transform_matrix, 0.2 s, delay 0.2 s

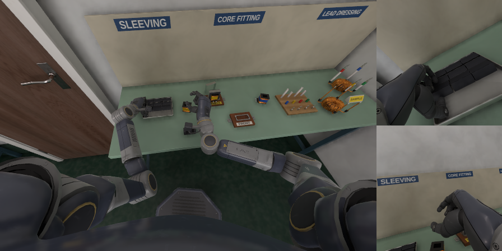R 531 26 985, 72 59 -37, 66 -41 62, 16, tips 15 25 125, 15 68 125, 7 44 74, -10 40 66, -21 39 60. L 596 285 814, 31 -15 -94, -94 -19 -28, 24, tips 16 -20 107, 16 -73 108, 6 -44 73, -10 -39 64, -22 -40 57. Base. Head 4 57. Camera 103 5 1424, 54 4 -84, 7 -100 0
right matrix: -0.215 0.665 0.715 0.531 0.694 -0.411 0.591 0.026 0.687 0.624 -0.373 0.985; gripper: 0.016; thumb: 0.015 0.025 0.125; index: 0.015 0.068 0.125; middle: 0.007 0.044 0.074; ring: -0.010 0.040 0.066; little: -0.021 0.039 0.060
left matrix: 0.137 -0.942 0.306 0.596 -0.970 -0.190 -0.150 0.285 0.199 -0.276 -0.940 0.814; gripper: 0.024; thumb: 0.016 -0.020 0.107; index: 0.016 -0.073 0.108; middle: 0.006 -0.044 0.073; ring: -0.010 -0.039 0.064; little: -0.022 -0.040 0.057
base: 0.000 0.000 0.000
head: 0.067 0.997

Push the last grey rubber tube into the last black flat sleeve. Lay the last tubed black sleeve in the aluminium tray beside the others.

right index: 0.015 0.069 0.125; middle: 0.006 0.044 0.074; ring: -0.010 0.040 0.065; little: -0.021 0.039 0.059
left matrix: 0.137 -0.942 0.307 0.595 -0.970 -0.190 -0.149 0.287 0.199 -0.277 -0.940 0.843; gripper: 0.023; thumb: 0.016 -0.021 0.107; index: 0.016 -0.074 0.108; middle: 0.006 -0.044 0.074; ring: -0.010 -0.040 0.065; little: -0.021 -0.039 0.059
head: 0.068 0.995
